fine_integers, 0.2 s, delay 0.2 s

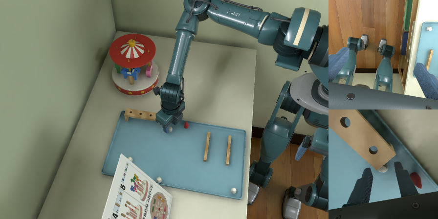R 258 -529 815, -1 -1 -100, -96 29 1, 38. L 349 -47 1060, 0 0 -100, 0 -100 0, 110. Base. Camera 877 -272 1870, -53 -24 -82, -40 91 -1
25846,-52859,81520,18599,-25152,-33,3772,34941,-4671,106045,-31416,0,-5,11000,0,0,0

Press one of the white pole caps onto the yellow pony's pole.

25820,-52868,79992,18607,-25161,-13,3772,34934,-4668,106046,-31415,3,-5,11000,4,-12,2
